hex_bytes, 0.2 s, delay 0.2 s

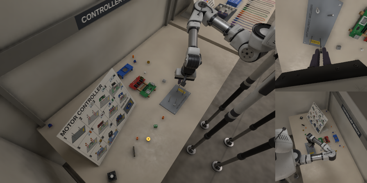R 289 783 607, 2 98 18, -99 -1 14, 11. Base. Camera 900, 2 83 56, 100 -2 0

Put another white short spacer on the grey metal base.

800800800808804802FFF800800800
